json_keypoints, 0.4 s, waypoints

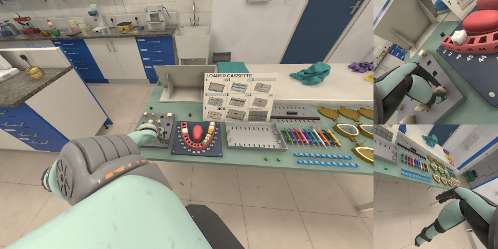R 439 -224 1041, 0 0 -100, 100 0 0, 81, tips 13 -10 103, 18 89 104, 3 90 105. L 226 520 824, 0 1 -100, -70 -72 -1, 7, tips 13 -23 105, 13 -50 106, 5 -36 62. Base. Head 52 45. Camera 77 66 1430, 39 55 -74, 78 -62 -5
{"right": {"points": [438.9, -224.0, 1160.8, 388.3, -224.1, 1041.0, 488.9, -224.2, 1040.7], "thumb": [12.6, -10.3, 103.3], "index": [17.8, 89.0, 104.3], "middle": [3.4, 89.6, 105.3]}, "left": {"points": [225.5, 519.3, 944.5, 216.5, 510.5, 824.4, 235.5, 530.0, 824.6], "thumb": [12.5, -23.3, 104.5], "index": [13.1, -50.0, 105.6], "middle": [5.2, -36.2, 61.7]}, "base": [0.0, 0.0, 0.000], "head": [0.899, 0.784]}

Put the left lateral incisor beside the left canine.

{"right": {"points": [438.9, -224.1, 1160.8, 388.3, -224.1, 1041.0, 488.9, -224.2, 1040.7]}, "left": {"points": [225.2, 518.9, 954.8, 218.5, 512.5, 834.8, 232.6, 526.8, 834.9], "thumb": [13.6, -38.8, 100.4], "index": [15.1, -35.6, 100.4], "middle": [5.3, -36.3, 57.8]}, "base": [0.0, -0.3, 0.000], "head": [0.898, 0.784]}
